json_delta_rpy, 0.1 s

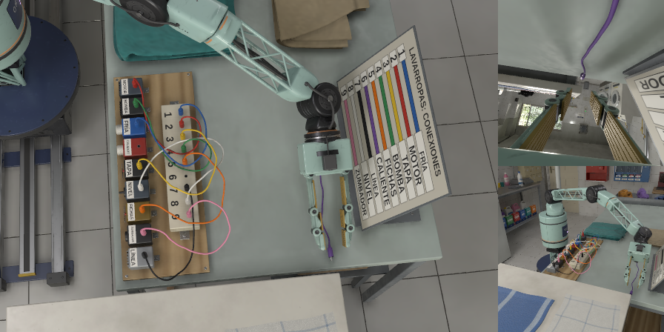R 958 -866 65, 2 -94 -34, 100 2 -1, 48. Base. Camera 644 -1233 1686, 7 33 -94, 99 -11 4

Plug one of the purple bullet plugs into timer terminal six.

{"arm": {"position": {"x": -0.8, "y": -0.7, "z": -3.7}, "rotation": {"roll": -0.1, "pitch": 0.0, "yaw": -0.1}, "grip": 0.11}}
